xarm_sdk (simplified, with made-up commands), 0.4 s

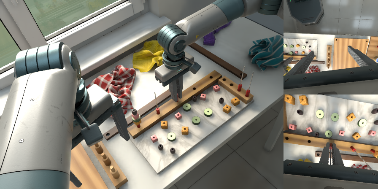R 618 -24 62, 0 0 -100, 18 98 0, 11. L 507 349 301, 0 0 -100, 0 100 0, 128. Camera 219 409 780, 54 -38 -76, -70 -69 -15
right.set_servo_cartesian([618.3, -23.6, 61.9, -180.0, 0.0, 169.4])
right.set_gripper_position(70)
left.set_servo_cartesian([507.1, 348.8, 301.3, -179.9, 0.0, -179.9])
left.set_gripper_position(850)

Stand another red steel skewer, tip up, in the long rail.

right.set_servo_cartesian([617.6, -23.5, 51.8, -180.0, 0.1, 169.4])
right.set_gripper_position(196)
left.set_servo_cartesian([507.0, 348.6, 301.4, -179.9, 0.0, -179.9])
